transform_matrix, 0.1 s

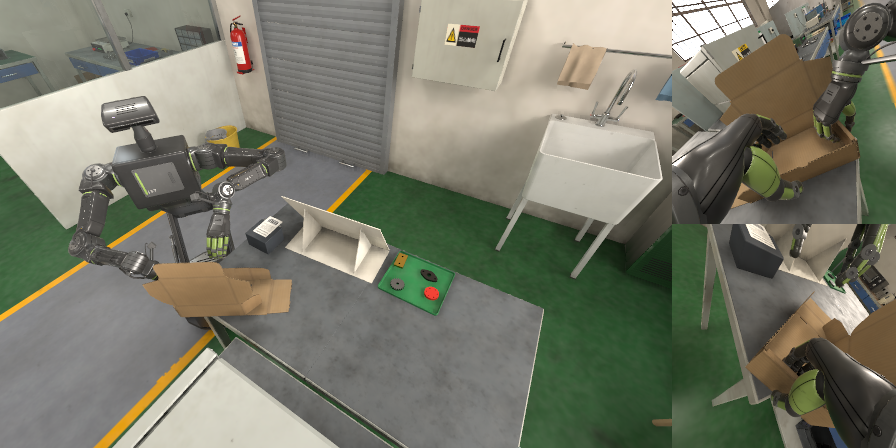R 545 35 839, -1 -2 -100, 17 99 -2, 25, tips 15 27 124, 21 67 125, 4 67 126, -13 67 122, -28 69 109. L 504 176 962, 15 -23 -96, -94 27 -22, 68, tips 15 -6 124, 21 -88 125, 4 -89 125, -13 -89 121, -27 -88 109. Base. Camera 1412 352 1825, -69 23 -69, 35 94 -3
right matrix: -0.986 0.168 -0.006 0.545 0.168 0.986 -0.019 0.035 0.003 -0.020 -1.000 0.839; gripper: 0.025; thumb: 0.015 0.027 0.124; index: 0.021 0.067 0.125; middle: 0.004 0.067 0.126; ring: -0.013 0.067 0.122; little: -0.028 0.069 0.109
left matrix: -0.307 -0.939 0.155 0.504 -0.935 0.268 -0.230 0.176 0.174 -0.216 -0.961 0.962; gripper: 0.068; thumb: 0.015 -0.006 0.124; index: 0.021 -0.088 0.125; middle: 0.004 -0.089 0.125; ring: -0.013 -0.089 0.121; little: -0.027 -0.088 0.109
base: 0.000 0.000 0.000

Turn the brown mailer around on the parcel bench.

right matrix: -0.986 0.169 -0.006 0.544 0.169 0.985 -0.019 0.033 0.002 -0.020 -1.000 0.840; thumb: 0.015 0.027 0.125; middle: 0.004 0.066 0.125
left matrix: -0.307 -0.939 0.155 0.504 -0.935 0.268 -0.230 0.176 0.175 -0.215 -0.961 0.962; gripper: 0.067; index: 0.021 -0.089 0.125; middle: 0.004 -0.088 0.125; little: -0.027 -0.091 0.108
